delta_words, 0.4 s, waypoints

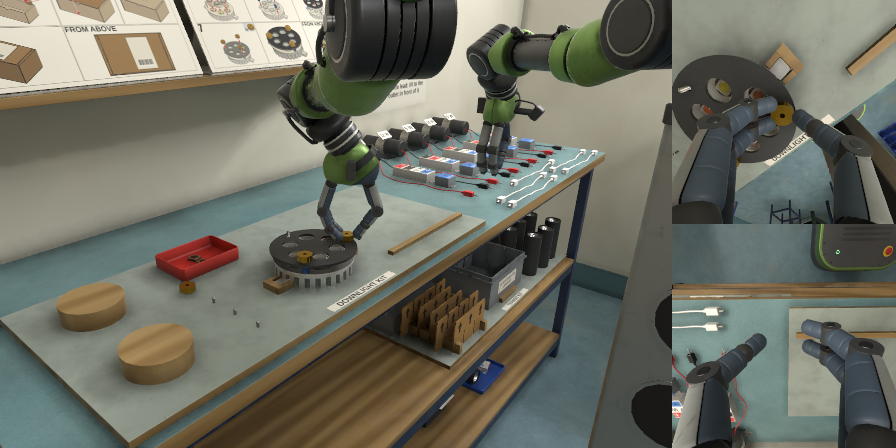R 327 293 1047, 0 100 -1, -59 0 -81, 36, tips 0 -27 146, 12 26 147, -12 26 147. L 21 348 825, -3 100 1, 100 3 -3, 15, tips 0 17 144, 12 -16 146, -12 -15 147. Base. Camera 425, 0 38 93, 100 0 0

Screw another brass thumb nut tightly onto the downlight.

R right 0 open 1t500499500i500500500m500500500 L left 1 near 1 tipnear 1 cw 65 close 14t500490496i500509497m500509497 B500500500
